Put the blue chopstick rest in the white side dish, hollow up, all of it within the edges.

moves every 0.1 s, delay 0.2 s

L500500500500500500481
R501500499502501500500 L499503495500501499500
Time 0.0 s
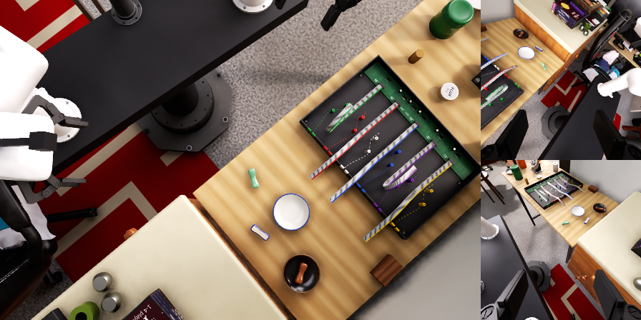C584 R434661270571570501500501400089e318656339 L528659331458564436410462521089e486641451

R503501499504502500500 L499506487500502498500
R506501497507503499500 L497512474500503497500
R509501497510505499500 L497517464499504496500
R511502495512506499500 L496522457499505495500
R513503495513506499500 L496523453498505495500
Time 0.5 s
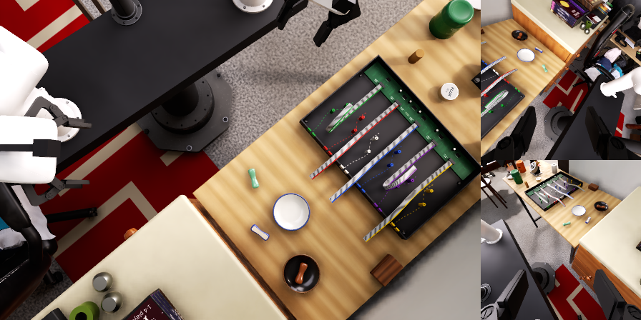C584 R436661269572569505496511401089e320652338 L527664321458566437409466526070e491635446

R513503495513505498500 L494524449498505495500
R513502495512505498500 L495525450499505495500
R512502495512506499500 L494525450499505494500
R512502495512506499500 L495526450498505494500
R513502495512505498500 L494527450498504495500
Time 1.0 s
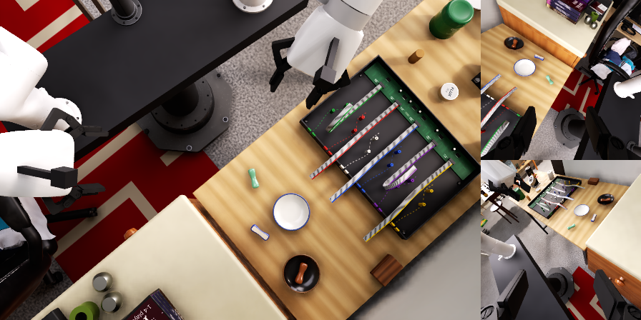C584 R442662267574566512487532406089e323645334 L525675298458569441410474535070e502623431

R513502495512505498500 L495527450498504495500
R513503495513506499500 L494527450498505494500
R512502495513506499500 L494528451498505494500
R512502495512506499500 L493529452498505495500
R512501495512506498500 L493530453498505495500
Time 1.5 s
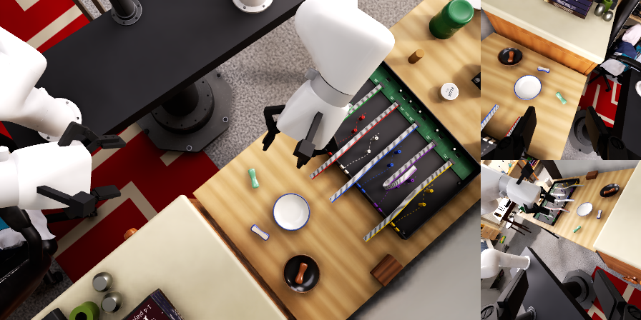C584 R450664264577561520477555420089e328637328 L522691269459572444412485545070e512617397

R513502495512505498500 L494531454498504495500
R513503494512505499500 L493533454498504495500
R512502495512506499500 L492533459498505494500
R510501497513506498500 L493531467498505494500
R507501498511505498500 L494524476498504495500
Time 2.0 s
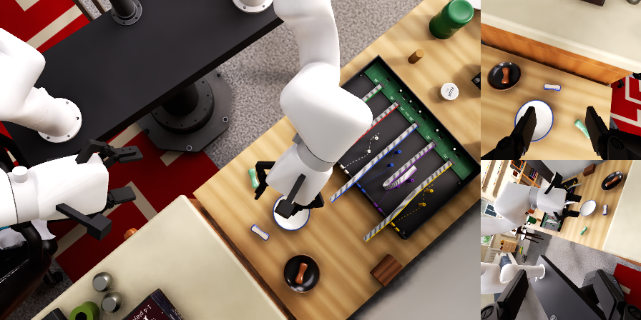C584 R456664262580555524471570435089e332632323 L519706247460574446415492553070e514622374

R506501497509504499500 L495520484499504496500
R504500498507503499500 L497513491499503497500
R502500499504502500500 L499508496
R501501501501501500500 L500504498
hold
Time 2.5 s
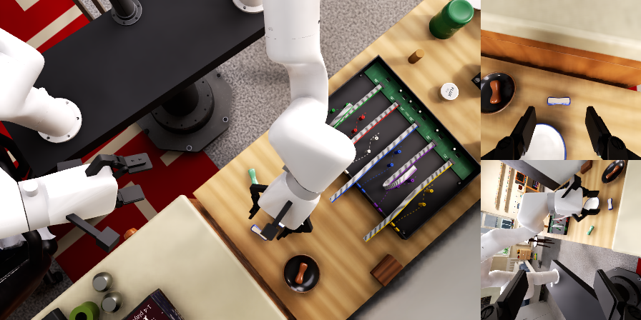C584 R459665260583549527468581451089e335629320 L516718237462576448419499559070e514629360

hold
R500499500
hold
L498504497
L495512492
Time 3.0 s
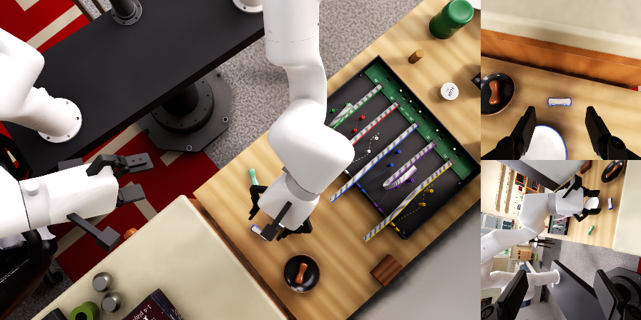C584 R460665260583549527468581451089e335630320 L516718237462576448419500559070e514629360

L492519489500501499500
L491520488
L494514489
L496511493500500500466
L499505497
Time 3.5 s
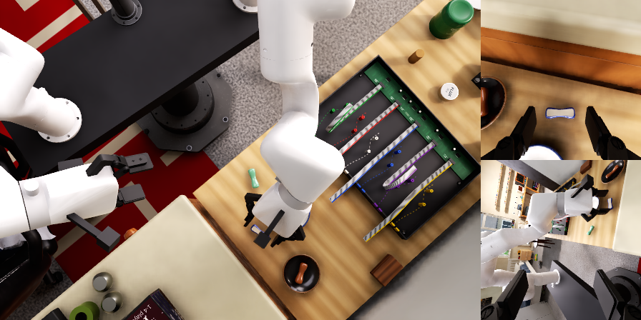C584 R460665260583549527468581451089e335630320 L513725232462577448420500559070e514633354

L499502498
hold
hold
R501500500501500500460 L500499500
R505501498504502500460 L500492500499499502500
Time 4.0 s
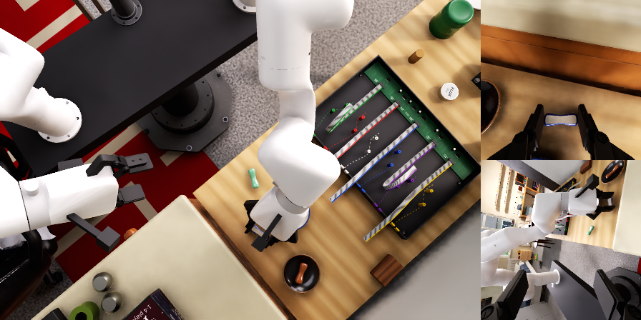C584 R460665260583549527468581451089e335630320 L512727230462577448420500559049e514635352

R511502496508504499460 L500482501498498505500
R518503493513506499468 L502471501496496510500
R523504490516507499500 L502466503494495514500
R528505489518508498500 L504465505493495516500
R530505489518509498500 L504464505492495517500
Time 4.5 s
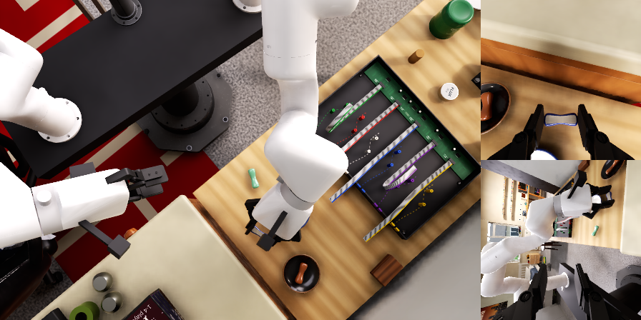C584 R465666258585544528466587466040e338627317 L513718231457570443417495556049e516633355

R531506490518509498500 L506465507493494517500
R532505490518509498500 L508466509493494517500
R531505491518508498500 L509466510492494517500
R532504491517508498500 L510468512493494517500
R531504491517509498500 L512468514493494517500
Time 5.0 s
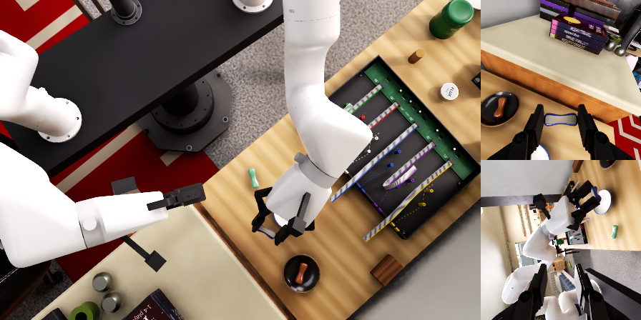C584 R484669252591531528466594506040e356619305 L516698235446543428416474547049e520625367

R532504493518509498500 L513469515492495517500
R532505494518509498500 L514473517492495517500
R533505495518509498500 L515473517492494517500
R530503497518509498500 L515475517493494517500
R527503498518509498500 L513478515493494518500
